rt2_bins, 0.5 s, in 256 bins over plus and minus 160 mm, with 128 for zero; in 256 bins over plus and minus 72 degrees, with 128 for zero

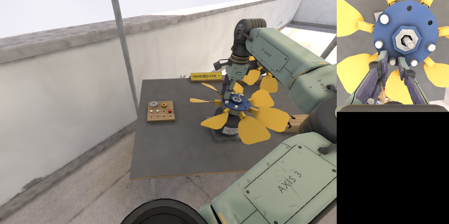R 716 -300 202, 0 0 -100, -98 19 0, 20. Base. Camera 238 -6 559, 72 -5 -69, -7 -100 0

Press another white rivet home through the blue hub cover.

0 132 141 151 128 128 130 206 128 128 128
